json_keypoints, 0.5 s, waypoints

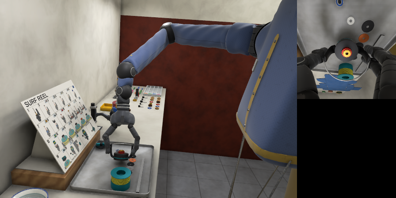R 637 -111 65, -10 35 -93, -97 -25 1, 91, tips 0 -59 176, 15 55 178, -15 53 178. Base. Camera 376 808 578, 16 -95 -27, -98 -18 7
{"arm": {"points": [649.3, -153.0, 176.8, 691.0, -96.6, 64.8, 584.0, -124.7, 65.5], "thumb": [0.0, -59.1, 176.4], "index": [15.2, 55.1, 178.1], "middle": [-15.2, 52.8, 178.1]}, "base": [0.0, 0.0, 0.000]}

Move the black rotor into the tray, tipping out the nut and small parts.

{"arm": {"points": [643.4, -130.0, 171.9, 674.6, -62.4, 66.3, 581.9, -86.9, 66.7], "thumb": [0.0, -39.2, 174.9], "index": [15.2, 35.3, 176.3], "middle": [-15.2, 34.5, 176.3]}, "base": [0.2, 0.1, 0.000]}
